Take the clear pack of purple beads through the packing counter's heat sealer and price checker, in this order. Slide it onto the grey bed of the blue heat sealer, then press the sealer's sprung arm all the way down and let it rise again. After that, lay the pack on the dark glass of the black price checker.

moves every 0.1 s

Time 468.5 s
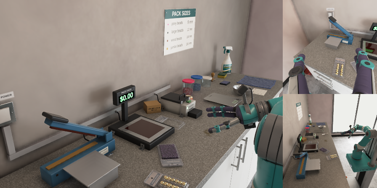C520 R552580414407530520521501598106t500437622i510562623m490562623e566558350

hold
R500502500
R500507500e500507500
R500514500e500516500
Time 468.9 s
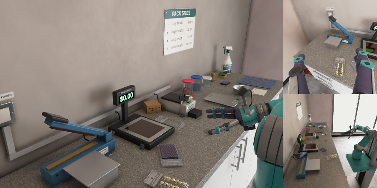C520 R552582414407530520521501598106t500437622i510562623m490562623e566559350

R500521500e500522500
R500526500e500522500
R500526500e501521500
R500523500e500521500
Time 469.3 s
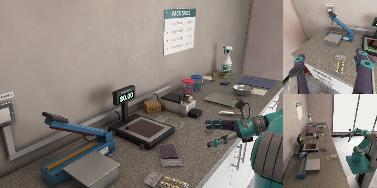C520 R552593414407530520521501598106t500437622i510562623m490562623e566568351

R500521500e500521500
R500521500e500521500
R500520500e500521500
R500521500e500521500
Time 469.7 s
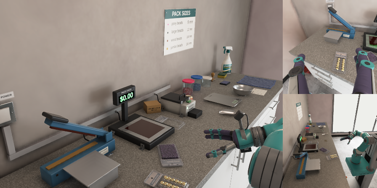C520 R552601414407530520521501598106t500437622i510562623m490562623e566577351

R500521501e500521500
R500521501e501521500
R500521500e500522500
R500518500e499522499
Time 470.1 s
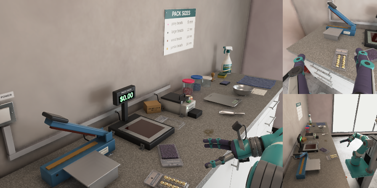C520 R552610414407530520521501598106t500437622i510562623m490562623e566586351

R500513500e499520499
hold
hold
hold
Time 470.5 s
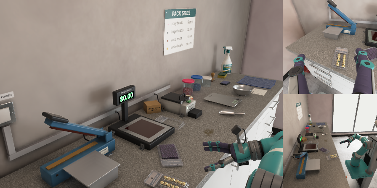C520 R552612414407530520521501598106t500437622i510562623m490562623e566591350

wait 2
Rt500498499i500502499m500502499
Rt500490495i500511495m500511495
Rt500479487i500522487m500522487
Rt500474480i500527481m500527481
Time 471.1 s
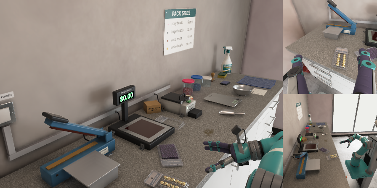C520 R552613414407530520521501598106t500427618i510572619m490572619e566591350

Rt500479482i500521482m500521482
hold
hold
hold
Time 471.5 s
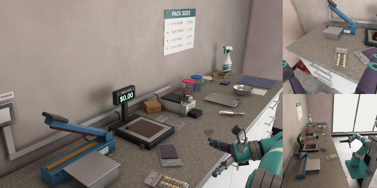C520 R552613414407530520521501598106t500408601i510590605m490590605e566591350

hold
R499503507500499498500t500508507i500494505m500494505
R498506516500497496500t500511510i500490507m500490507
R496508526500495495500
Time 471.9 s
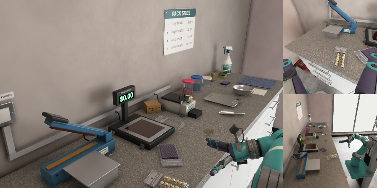C520 R552614417407532518519500598106t500416609i510586609m490586609e570589351

R494510533500494493500
R491512540500494491500t500499498i500498500m500498500
R489514546500494490500t500503501i500497502m500497502
R486515550501494490500t500500499i500494504m500494504
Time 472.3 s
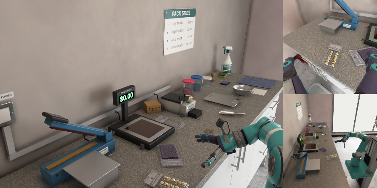C520 R548619433410543509509499600106t500419611i510579612m490579612e584583365

R483517552501493489500t500508504i500488507m500488507
R482517552501494488500t500503503i500498502m500498502
R482517552502494488500t500513508i500492504m500492504
R483517552502495489500t500499500i500502499m500502499
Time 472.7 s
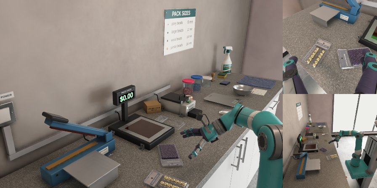C520 R541626454418557500498497600106t500425615i510573617m490573617e588582389

R483518550502495489500i500504498m500504498
R485519548503496490500
R487519545503497491500t500497498
R489520539502497493500
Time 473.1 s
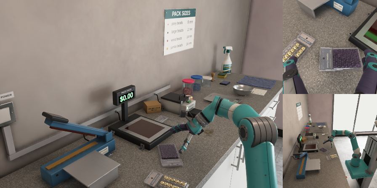C520 R535633473427569497491495599106t500423614i510576615m490576615e584588410

R490522533502497494500
R493522525501498496500
R495521519
R497518513
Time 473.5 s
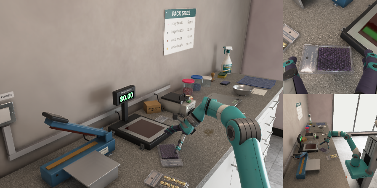C520 R531643485432573495487495599106t500423613i510576615m490576615e581595423

R498514509
R499507504
R500503501
R501501500500500499500
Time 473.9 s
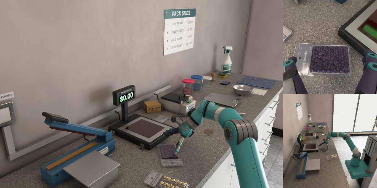C520 R531646487432573495487495599106t500423613i510576615m490576615e580597425

hold
R500499500
R499501500t500503503i500494504m500494504
R499509501t500511507i500486508m500486508
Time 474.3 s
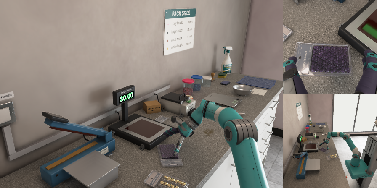C520 R531646487432573495487495599106t500423614i510576615m490576615e580597425

R499517502t500512508
R499517501t500514506i500487505m500487505
R500512500t500512503i500489502m500489502
R500506500
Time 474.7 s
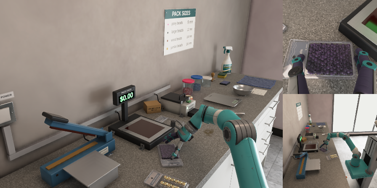C520 R530653487432573495487495599106t500438622i510560623m490560623e580598427

Rt500501500i500494500m500499500
Rt500492498m500497501
R500501500t500497500i500497501m500493502
Rt500503502i500494502m500489503
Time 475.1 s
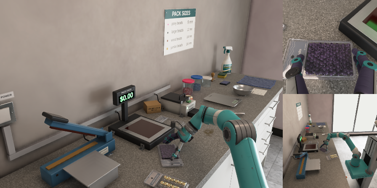C520 R530653487432573495487495599106t500434620i510554623m490558623e580598427

Rt500514506i500487502m500484502
Ri500488501
hold
Rm500485502
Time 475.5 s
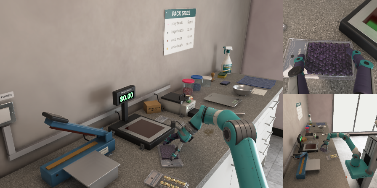C520 R531653487432573495487495599098t500437622i510541625m490556623e580598427

R500500501
R500496501
R500491500
R499487500
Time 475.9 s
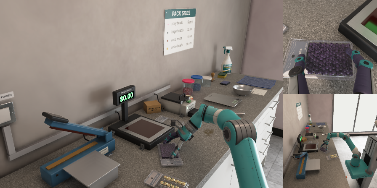C520 R531651487432573495487495599097t500437623i510541625m490556623e580598426

R500488500
R500493500
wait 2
Rt500510503m500483502
R500499500500501500500
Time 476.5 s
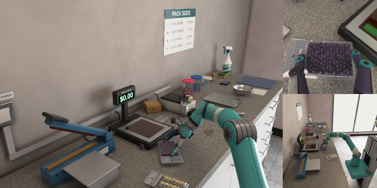C520 R530648487432573495487495599097t500437623i510541625m490556622e580597426

R501500499500504500500
R501500498500507500500
R502500497500510500500
R502500497500513500500
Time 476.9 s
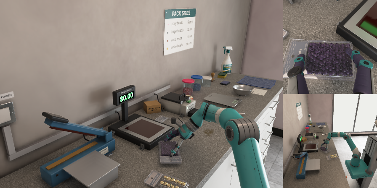C520 R531648487432573501496495600097t500437622i510541625m490556622e580595422

R502500496500516500500
R502500496500518500500
R503500495500519500500
R503500495500520500500
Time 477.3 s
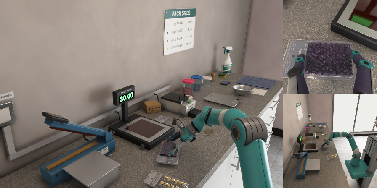C520 R532648486434573518521495598097t500437622i510541625m490556622e581589413

R503500495500520500500
R502500496500519499500
R502500496500519499500
R502500496500519500500
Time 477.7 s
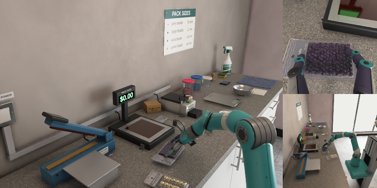C520 R533649484442573536548495588097t500437622i510541625m490556622e581585404

R502500495500519500500
R502500496500519499500t500509503m500482503
R502500496500520499500
R502500496500520500500
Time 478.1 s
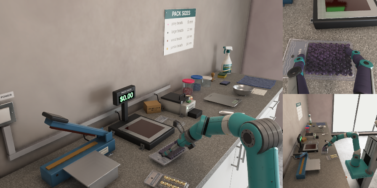C520 R534649483455574550570494571098t500436622i510541625m490555623e581583397

R502500496500519500500
R502500496500518500500
R501500497500516501500
R501500497500514501500
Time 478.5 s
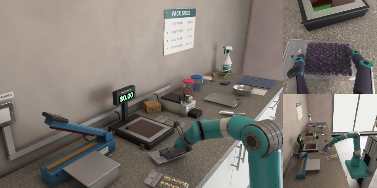C520 R535649481469573560586494551098t500436622i510541625m490555623e581582393

R502503498499512500500
R502506499500510500500
R501509500500506500500
R500510500500503500500
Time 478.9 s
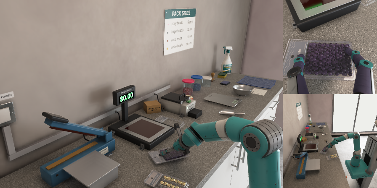C520 R536651481477573564592494540098t500436622i510541625m490555623e580583393

R500507500
hold
hold
hold
R500501500t500507503m500487502
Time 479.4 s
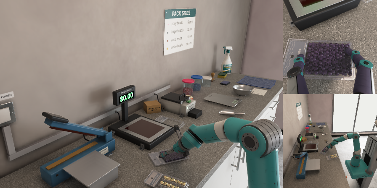C520 R536653481477573564592495539098t500436622i510541625m490555623e579583394

R500502500t500502501m500496501
Rt500499500i500501500m500501500
Rt500498499i500503500m500502500
Rt500497498i500504500m500503500
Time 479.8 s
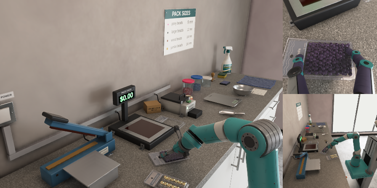C520 R536653481477573564592495539102t500433621i510542625m490557623e579583394

Rt500496498i500505500m500504500
R500500500t500490494i500521498m500512497
R500498500t500494496i500525495m500510497
R501490500500499501500t500499499
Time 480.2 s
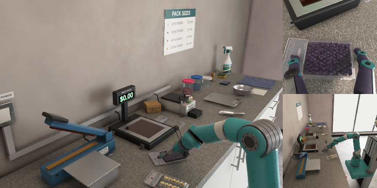C520 R536653481477573564592495539106t500426616i510563623m490567620e579583394

R501482500500498501500t500504502
R500482500501495500500
R498486500500491499500i500501499
R497491500500488498500
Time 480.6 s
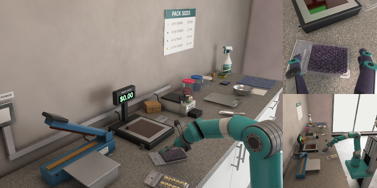C520 R535646481472573562588494547106t500430618i510568620m490569620e581582392

R496493499500486498500
R497495499500484498500
R497495500499483498500
R498497500499482499500
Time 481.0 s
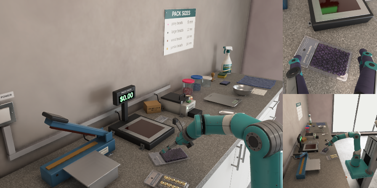C520 R534644480461575554575493565106t500430619i510568620m490569620e582582392

R499498500500482500500
R499499500500481501500
R499499501500480501500
R500499502501480502500
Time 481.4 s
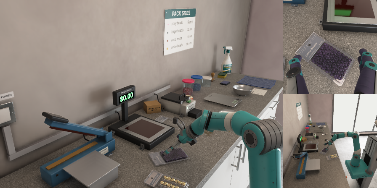C520 R533644480447574541555494583106t500430619i510568620m490569620e582583396

R501500502501481503500
R501500501501481503500
R501501501501480503500
R501501502502480503500
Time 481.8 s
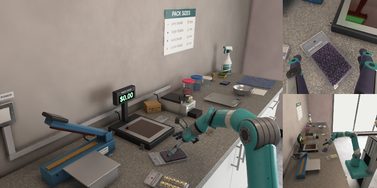C520 R533644480434571525530494595106t500430619i510568620m490569620e583585403

R501502502502481503500
R501503501501482502500
R501504501501482502500
R500504501501483502500
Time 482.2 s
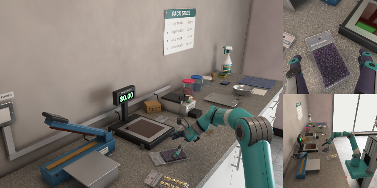C520 R534645480427568508505493600106t500430619i510568620m490569620e583588412

R500505500500484501500
R500505500500485501500
R500504501500486501500
R500503501500488501500
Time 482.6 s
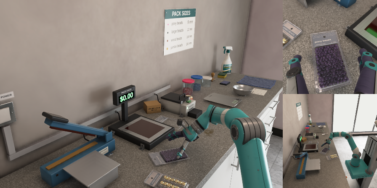C520 R534646480426567493484492598106t500430619i510568620m490569620e583593420

R500502500500490501500
R500502501500493500500
R500501501500495500500
R500501500500497500500
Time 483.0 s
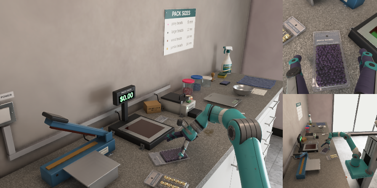C520 R534647480427567486474492596106t500430619i510568620m490569620e582596424

hold
R500500500
hold
R500501500t500505503i500497502m500496502
R501508500t500513504i500490504m500489504
R501515500i500489503m500489503
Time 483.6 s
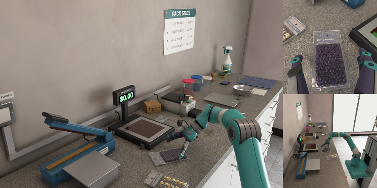C520 R534648480427567486474492596106t500434621i510566621m490565621e582596425

R501515500t500509501i500490502m500491502
R500511500t500503500i500488501m500487501
Rt500502500i500488500m500488500
Rt500508500i500488500m500488500
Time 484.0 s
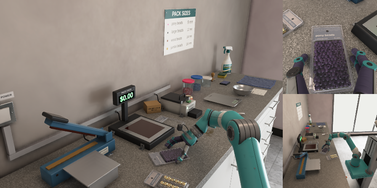C520 R534653480427567486474492596093t500443622i510551623m490550623e582597426

R500500500t500509500i500489500m500489500
Rt500509500i500488500m500489500
Rt500507500i500495500m500495500
Rt500499500i500495500m500501500
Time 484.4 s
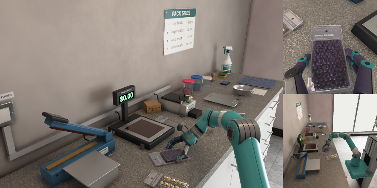C520 R534653480427567486474492596074t500452622i510538623m490542623e582597426

Rt500500501i500499500m500498500
Rt500504501i500496500m500493500
Rt500511501i500493500m500489500
Ri500493500
Rt500515499i500490499m500486499
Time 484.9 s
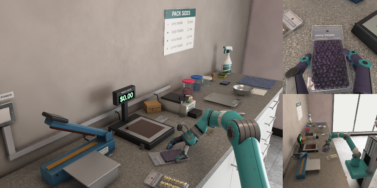C520 R534653480427567486474492596069t500453623i510532623m490542623e582597426

R500498500i500492499m500484499
R500491500t500514499i500493499m500483499
R499483499m500481499
R497477497i500498500
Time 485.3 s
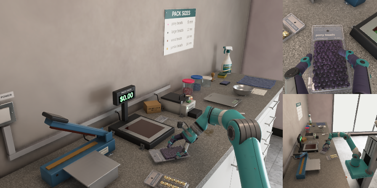C520 R534649480427567486474492596064t500455622i510524622m490543623e583596425

R495474495
R494477495
R495482496
R497490498
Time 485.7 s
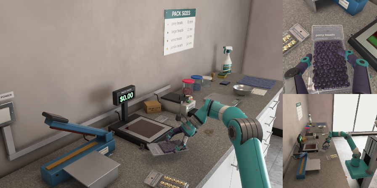C520 R532640478427567486474492596064t500455622i510524622m490543623e582594422

R499496499
hold
hold
R493498495500503500500
R485495490500507500500
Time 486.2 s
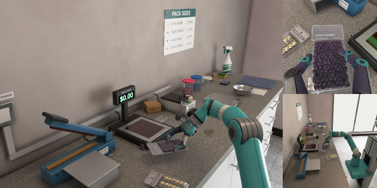C520 R531639478427567487475492597064t500455622i510524622m490543623e582593420

R477490485500511498500
R472488482499514496500m500482499
R468487479499516494500
R466488477500518493500
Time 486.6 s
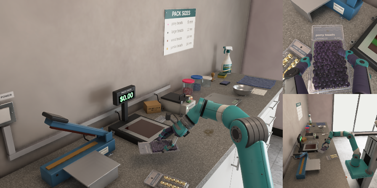C520 R519635471429571500493494600064t500455622i510524622m490543623e579587408

R465489476500518493500
R465491474500519494500
R465493472501520495500
R464494471502520497500
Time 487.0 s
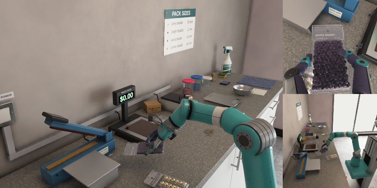C520 R505632460439577519520492598064t500455622i510524622m490543623e577584396

R462495470502519500500
R460497468502519502500
R458499467502518504500
R456501467502516505500
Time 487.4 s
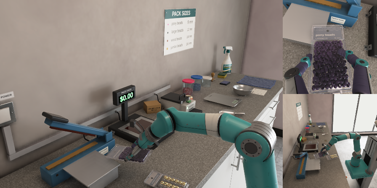C520 R489630447445575537545489589064t500455622i510524622m490543623e574583390

R455503469502515506500
R456504473502514507500
R457506482502512507500
R458508493502510506500
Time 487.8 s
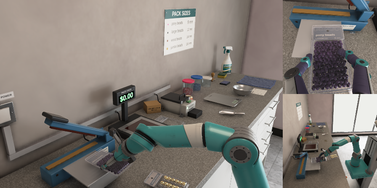C520 R470632437448569550562491578064t500455622i510524622m490543623e562586388

R461509506501507504500
R465510516501504502500
R471508522
R475507522
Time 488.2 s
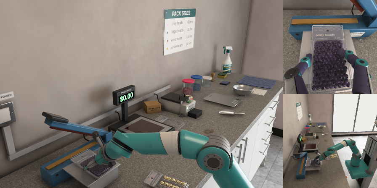C520 R455636441449567554568492573064t500455622i510524622m490543623e547594392

R479505520
R482503516
R487502512
R491501509
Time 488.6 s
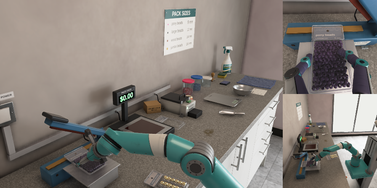C520 R447638448449567554568492573064t500455622i510524622m490543623e539602396

R495500505
hold
hold
hold
R499501500t500506500m500491500
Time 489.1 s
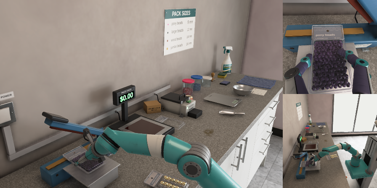C520 R446638449449567554568492573064t500455622i510524622m490543623e537604397

Rt500499500m500500501
R499501500t500499500i500502500m500501500
Rt500497500i500503500m500502500
Rt500496500i500505500m500503500
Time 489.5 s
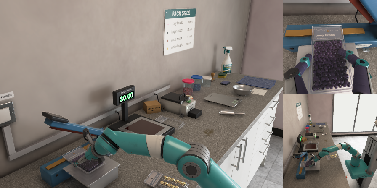C520 R446638449449567554567492573068t500453622i510525622m490545623e537604397

Rt500493500i500513501m500508500
Rt500487500i500527501m500515500
Rt500491500m500512500
Rt500497500i500519499m500505500
